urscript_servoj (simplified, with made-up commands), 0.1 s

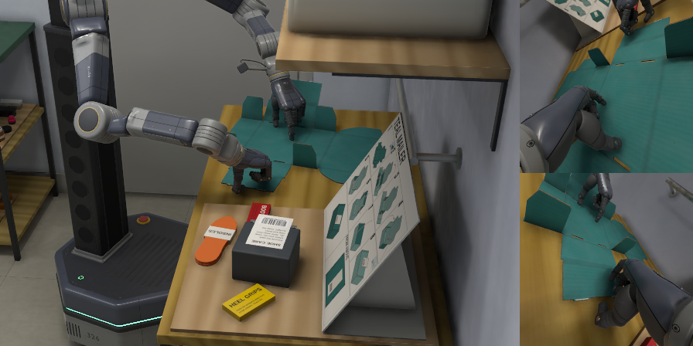R joints 46 44 -52 62 75 -76 -72, 551 -226 3, 5 12 -99, 41 90 13, 29, tips 16 17 107, 16 77 107, 6 44 74, -10 40 66, -22 39 60. L joints 43 55 -93 92 44 -53 17, 507 67 17, 0 0 -100, -80 60 0, 50, tips 16 -2 125, 15 -91 126, 6 -43 74, -10 -41 66, -22 -39 59. Torso joints 551. Base. Camera 1251 -1682 985, -37 78 -50, 90 43 1
right: servoj([0.7959, 0.7668, -0.9136, 1.0828, 1.3088, -1.3223, -1.2496])
right: rq_move(178)
right: set_thumb([0.016, 0.017, 0.107])
right: set_index([0.016, 0.077, 0.107])
right: set_middle([0.006, 0.044, 0.074])
right: set_ring([-0.010, 0.040, 0.066])
right: set_little([-0.022, 0.039, 0.060])
left: servoj([0.7481, 0.9542, -1.6244, 1.6090, 0.7735, -0.9203, 0.3048])
left: rq_move(122)
left: set_thumb([0.016, -0.002, 0.125])
left: set_index([0.015, -0.091, 0.126])
left: set_middle([0.006, -0.043, 0.074])
left: set_ring([-0.010, -0.041, 0.066])
left: set_little([-0.022, -0.039, 0.059])
set_torso([0.551])
set_base([0.000, 0.000, 0.0000])

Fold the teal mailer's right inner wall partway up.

right: servoj([0.7871, 0.7538, -0.9184, 1.0840, 1.2981, -1.3044, -1.2466])
right: rq_move(180)
right: set_middle([0.006, 0.044, 0.073])
right: set_ring([-0.010, 0.041, 0.065])
right: set_little([-0.021, 0.039, 0.059])
left: servoj([0.7517, 0.9439, -1.6405, 1.5923, 0.7705, -0.9068, 0.2888])
left: rq_move(114)
left: set_thumb([0.012, 0.001, 0.124])
left: set_index([0.016, -0.092, 0.126])
left: set_middle([0.006, -0.043, 0.075])
left: set_ring([-0.010, -0.041, 0.065])
left: set_little([-0.021, -0.039, 0.059])
